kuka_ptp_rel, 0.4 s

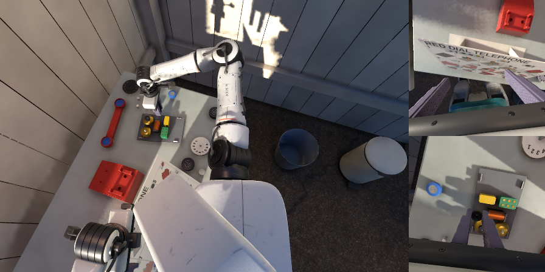R joints 40 95 -60 98 -89 69 8, 332 -554 85, 0 -1 -100, 6 100 -1, 23. L joints 111 8 -82 106 -67 94 -80, 302 -33 318, 0 0 -100, 0 -100 0, 128. Torso joints 390. Base. Camera 103 -60 1058, 2 -36 -93, -100 -3 -1

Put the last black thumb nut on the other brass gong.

R: PTP_REL {A1 3.00, A2 -12.70, A3 4.82, A4 0.97, A5 -8.71, A6 9.41, A7 -11.54}
R: GRIP(0.0)
L: PTP_REL {A1 0.04, A2 -0.01, A3 0.03, A4 0.06, A5 0.02, A6 -0.01, A7 0.08}
